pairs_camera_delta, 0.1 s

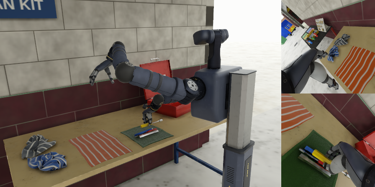R 50 213 1591, 5 96 26, -61 -18 78, 17, tips 15 30 124, 22 61 126, 4 61 125, -13 60 122, -28 58 109. L -223 -65 1323, 4 97 25, 98 -8 16, 96, tips 15 12 123, 21 -106 124, 4 -106 125, -13 -107 122, -28 -104 102. Base. Camera 697, -4 -97 -25

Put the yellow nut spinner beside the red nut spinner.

R: position x=-27 y=+18 z=-11 rotation rx=-0.4 ry=-0.8 rz=+0.2 grip=-15 thumb thumb_x=+0 thumb_y=+19 thumb_z=-6 index index_x=-1 index_y=-10 index_z=-4 middle middle_x=+0 middle_y=-6 middle_z=-2 ring ring_x=+0 ring_y=-4 ring_z=-1 little little_x=+0 little_y=+0 little_z=+0 | L: position x=+0 y=+0 z=+0
